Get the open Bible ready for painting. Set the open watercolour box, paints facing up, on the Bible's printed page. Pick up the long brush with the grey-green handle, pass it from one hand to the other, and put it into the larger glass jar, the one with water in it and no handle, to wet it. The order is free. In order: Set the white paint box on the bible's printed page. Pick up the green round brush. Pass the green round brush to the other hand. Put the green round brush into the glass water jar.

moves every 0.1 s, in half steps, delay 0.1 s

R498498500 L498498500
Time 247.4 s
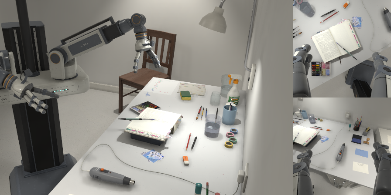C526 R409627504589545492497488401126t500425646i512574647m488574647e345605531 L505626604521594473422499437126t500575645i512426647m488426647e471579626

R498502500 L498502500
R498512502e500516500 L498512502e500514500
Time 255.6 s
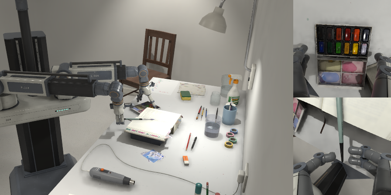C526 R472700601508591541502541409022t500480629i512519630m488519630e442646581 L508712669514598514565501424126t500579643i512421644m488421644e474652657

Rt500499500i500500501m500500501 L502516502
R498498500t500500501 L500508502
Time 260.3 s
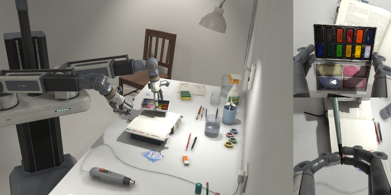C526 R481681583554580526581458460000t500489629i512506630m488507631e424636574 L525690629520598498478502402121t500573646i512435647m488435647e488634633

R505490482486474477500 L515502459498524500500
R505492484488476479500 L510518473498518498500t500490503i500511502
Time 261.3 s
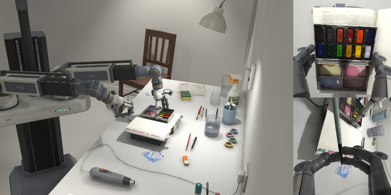C526 R484679577564570531575435491000t500489629i512506630m488507631e421640567 L529697619520598494460502408121t500574646i512436647m488436647e492640627

hold
R496496502
hold
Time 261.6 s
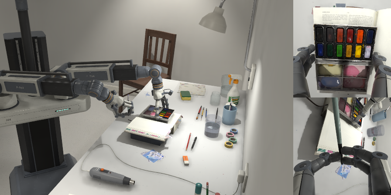C526 R484678577564570531575435491000t500489629i512506630m488507631e421639567 L529697619520598494460502408121t500574646i512436647m488436647e492640627

hold
R498498502
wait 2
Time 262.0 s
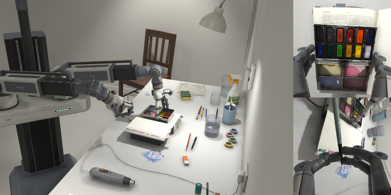C526 R484678578564570531575435491000t500489629i512506630m488507631e421639567 L529697619520598494460502408121t500574646i512436647m488436647e492640627

L498498500
L498502500
L498504500
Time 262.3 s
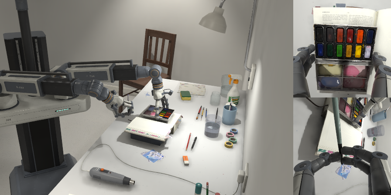C526 R484678578564570531575435491000t500489629i512506630m488507631e421640567 L529697619520598494460502408121t500574646i512436647m488436647e492640627

L496504502
L496504502498500500500
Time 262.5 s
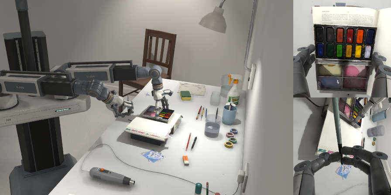C526 R484678578564570531575435491000t500489629i512506630m488507631e421640567 L529698619519598494460502408121t500574646i512436647m488436647e492641627

L498504500
L498506500
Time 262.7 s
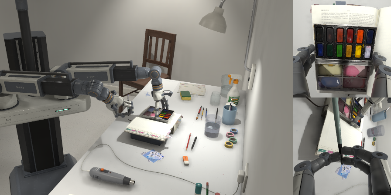C526 R484678578564570531575435491000t500489629i512506630m488507631e421640567 L529699619519598493460502408121t500574646i512436647m488436647e492642628

L498496500
Lt500491503m500508502
